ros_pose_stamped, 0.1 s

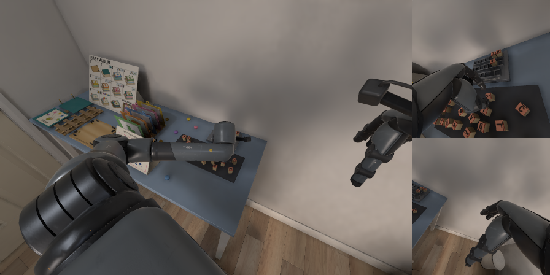R 440 -53 382, 0 0 -100, 100 0 0, 96, tips 17 -13 122, 29 106 123, 6 107 125, -18 107 121. L 528 319 54, -1 0 -100, -71 -71 1, 11, tips 17 -27 123, 25 -65 125, 6 -44 74, -13 -40 67. Camera 111 53 621, 53 45 -72, 65 -76 0
right_pose: {position: {x: 0.4403, y: -0.0527, z: 0.3824}, orientation: {x: -0.707, y: -0.707, z: 0.000, w: 0.000}}
right_gripper: {position: 0.0960}
right_thumb: {thumb_x: 0.0168, thumb_y: -0.0127, thumb_z: 0.1219}
right_index: {index_x: 0.0291, index_y: 0.1060, index_z: 0.1235}
right_middle: {middle_x: 0.0056, middle_y: 0.1070, middle_z: 0.1246}
right_ring: {ring_x: -0.0180, ring_y: 0.1068, ring_z: 0.1211}
left_pose: {position: {x: 0.5281, y: 0.3187, z: 0.0543}, orientation: {x: 0.924, y: -0.383, z: -0.005, w: 0.001}}
left_gripper: {position: 0.0110}
left_thumb: {thumb_x: 0.0168, thumb_y: -0.0272, thumb_z: 0.1233}
left_index: {index_x: 0.0252, index_y: -0.0653, index_z: 0.1247}
left_middle: {middle_x: 0.0056, middle_y: -0.0440, middle_z: 0.0745}
left_ring: {ring_x: -0.0131, ring_y: -0.0401, ring_z: 0.0665}

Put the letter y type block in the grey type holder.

right_pose: {position: {x: 0.4404, y: -0.0527, z: 0.3823}, orientation: {x: -0.707, y: -0.707, z: 0.000, w: 0.000}}
left_pose: {position: {x: 0.5268, y: 0.3189, z: 0.0411}, orientation: {x: 0.924, y: -0.383, z: -0.005, w: 0.001}}
left_thumb: {thumb_x: 0.0168, thumb_y: -0.0269, thumb_z: 0.1233}
left_index: {index_x: 0.0249, index_y: -0.0650, index_z: 0.1246}
left_middle: {middle_x: 0.0056, middle_y: -0.0436, middle_z: 0.0739}
left_ring: {ring_x: -0.0133, ring_y: -0.0399, ring_z: 0.0661}
